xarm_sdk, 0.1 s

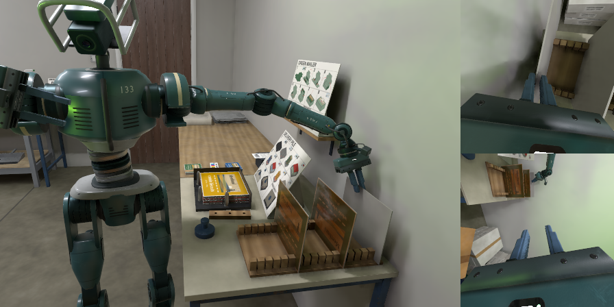R 384 -73 521, 13 94 -30, -16 32 93, 33. L 347 801 206, 39 21 -90, -19 -94 -30, 12. Base. Camera 1030 38 651, -87 34 -34, 35 93 4
right.set_servo_cartesian([384.5, -73.0, 521.2, 107.9, 11.3, 175.7])
right.set_gripper_position(254)
left.set_servo_cartesian([346.8, 801.0, 205.8, -161.4, -19.1, -17.5])
left.set_gripper_position(89)
base.move(0.0, 0.0, 0.0)

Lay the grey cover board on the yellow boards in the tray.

left.set_servo_cartesian([346.9, 800.9, 205.8, -161.4, -19.0, -17.5])
left.set_gripper_position(1)
base.move(-0.1, -0.2, 0.0)
